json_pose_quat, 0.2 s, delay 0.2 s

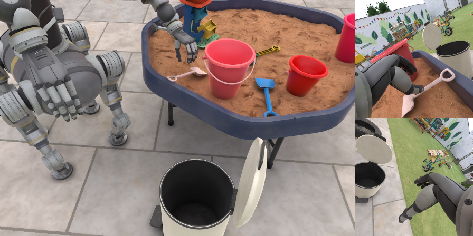R 589 -98 759, 0 0 -100, 100 0 0, 81, tips 13 -10 103, 18 89 104, 3 90 105, -11 90 102, -24 88 86. L 386 411 525, 36 -21 -91, -93 -16 -33, 38, tips 13 -14 105, 18 -64 105, 4 -65 105, -10 -66 102, -23 -67 92. Camera 1057 -189 1143, -53 44 -73, 64 77 0
{"right": {"position": [0.589, -0.098, 0.759], "rotation": [0.001, -0.707, -0.708, 0.001], "gripper": 0.081, "thumb": [0.013, -0.010, 0.103], "index": [0.018, 0.089, 0.104], "middle": [0.003, 0.090, 0.105], "ring": [-0.011, 0.090, 0.102], "little": [-0.024, 0.088, 0.086]}, "left": {"position": [0.386, 0.411, 0.525], "rotation": [0.041, -0.730, 0.649, -0.211], "gripper": 0.038, "thumb": [0.013, -0.014, 0.105], "index": [0.018, -0.064, 0.105], "middle": [0.004, -0.065, 0.105], "ring": [-0.010, -0.066, 0.102], "little": [-0.023, -0.067, 0.092]}}

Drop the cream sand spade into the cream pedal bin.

{"right": {"position": [0.589, -0.098, 0.758]}, "left": {"position": [0.386, 0.422, 0.510], "rotation": [0.048, -0.724, 0.658, -0.203], "middle": [0.004, -0.064, 0.105], "ring": [-0.010, -0.065, 0.102]}}
